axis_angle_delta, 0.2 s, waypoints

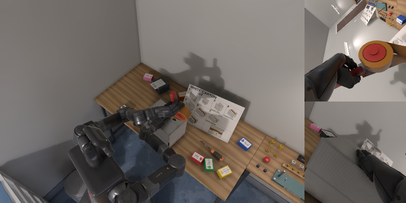R 504 146 937, 40 11 -91, 88 24 42, 29, tips 50 105 74, 27 144 95, 5 155 100, -18 145 96, -40 123 85. L 522 15 1300, 97 26 1, -26 96 -13, 16, tips 15 -30 124, 22 -61 125, 5 -62 124, -12 -62 122, -28 -62 109. Base. Camera -23 -523 2273, 36 51 -78, 79 -61 -3

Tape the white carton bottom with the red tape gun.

right position: 0.0 -0.2 -0.5; rotation: -0.31 0.94 -0.13 1.4; gripper: 2.8; thumb: -0.1 0.0 0.1; index: 0.0 -0.2 0.2; middle: -0.1 -0.2 0.2; ring: 0.0 -0.2 0.3; little: 0.0 0.0 0.0
left position: 0.4 -4.1 -0.4; rotation: -0.01 0.01 -1.00 7.8; gripper: 0.1; thumb: 0.0 -2.9 -1.1; index: -0.2 1.8 -0.7; middle: 0.0 0.4 -0.1; ring: 0.0 0.4 -0.1; little: 0.1 0.3 -0.1
base: 0.0 0.0 0.0
